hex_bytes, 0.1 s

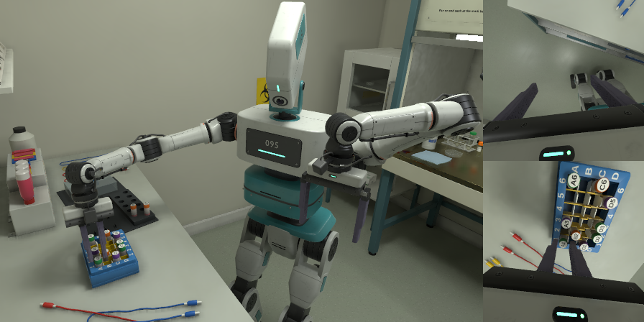R -421 689 838, 9 99 -15, 86 0 51, 28. L 227 501 729, 0 100 0, -83 0 56, 128. Base. Camera 781, 1 41 91, 100 -2 0

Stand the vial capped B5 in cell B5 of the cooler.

86584B782800800800BB7800800800800800800000800800800
